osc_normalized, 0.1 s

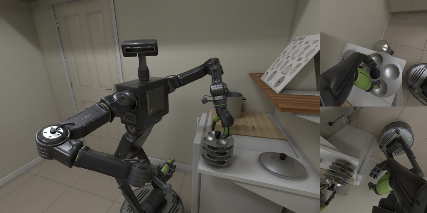R 331 -209 974, 4 100 5, -12 6 -99, 17, tips 15 31 124, 23 63 125, 6 63 125, -10 40 66, -21 39 60. L 442 63 1032, -32 14 -94, -87 35 35, 46, tips 15 -17 125, 24 -77 125, 7 -77 125, -10 -41 66, -21 -39 60. Base. Camera 636 -701 1450, -55 76 -34, 82 57 -4

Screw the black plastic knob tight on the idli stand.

[0.000, 0.000, 0.000, 0.000, 0.000, 0.000, 0.65, 0.000, 0.000, 0.000, 0.000, 0.000, 0.000, 0.000, 0.000, 0.000, 0.000, 0.000, 0.000, 0.000, 0.000, 0.000, 0.002, 0.003, -0.001, -0.001, -0.005, 0.340, 0.05, 0.000, 0.000, 0.000, 0.000, 0.000, 0.000, 0.000, 0.000, 0.000, 0.000, 0.000, 0.000, 0.000, 0.000, 0.000, 0.000, 0.000, 0.000]
